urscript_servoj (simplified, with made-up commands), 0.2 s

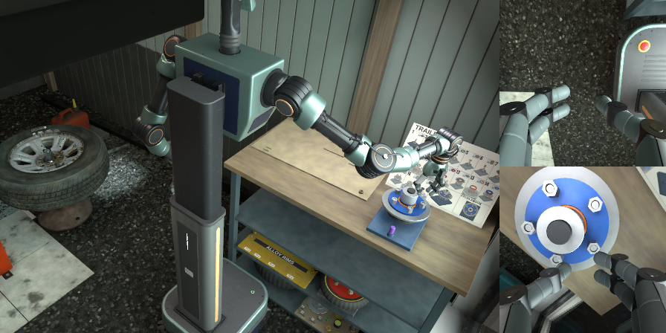R joints 20 56 63 52 -94 18, 442 -645 1045, 0 1 -100, 76 -65 0, 25, tips 0 -22 145, 12 20 147, -12 20 147. L joints -32 8 73 0 -41 90, 104 329 660, -2 12 -99, -8 -99 -12, 30, tips 0 24 145, 12 -23 147, -12 -23 147. Torso joints 886. Base. Camera -906 -781 2028, 64 45 -62, 61 -79 6
right: servoj([0.3408, 0.9849, 1.1050, 0.9100, -1.6376, 0.3206])
right: rq_move(205)
right: set_thumb([0.000, -0.022, 0.145])
right: set_index([0.012, 0.020, 0.147])
right: set_middle([-0.012, 0.020, 0.147])
left: servoj([-0.5646, 0.1434, 1.2674, 0.0011, -0.7237, 1.5630])
left: rq_move(195)
left: set_thumb([0.000, 0.024, 0.145])
left: set_index([0.012, -0.023, 0.147])
left: set_middle([-0.012, -0.023, 0.147])
set_torso([0.886])
set_base([0.000, 0.000, 0.0000])

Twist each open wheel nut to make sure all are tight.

right: servoj([0.2626, 1.0149, 1.1955, 0.9688, -1.6268, 0.6855])
right: rq_move(204)
right: set_index([0.012, 0.021, 0.147])
right: set_middle([-0.012, 0.021, 0.147])
left: set_thumb([0.000, 0.024, 0.146])
set_base([0.000, 0.000, -0.0003])
